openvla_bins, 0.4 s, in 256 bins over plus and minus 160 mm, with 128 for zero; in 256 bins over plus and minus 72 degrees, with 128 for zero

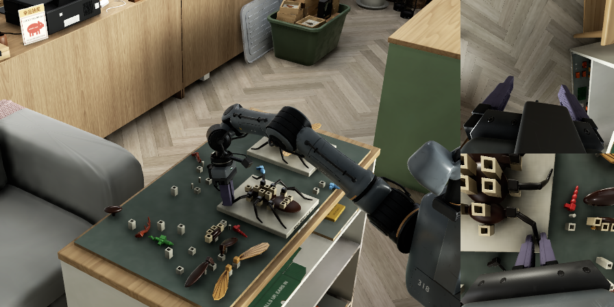R -5 146 2049, 14 93 33, -31 36 -88, 15. L 169 689 1539, -2 84 54, -55 -46 70, 94. Base. Camera 2110, 2 -84 -54

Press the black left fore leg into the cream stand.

127 122 126 128 128 128 40 128 128 128 128 128 128 255 128 128 128
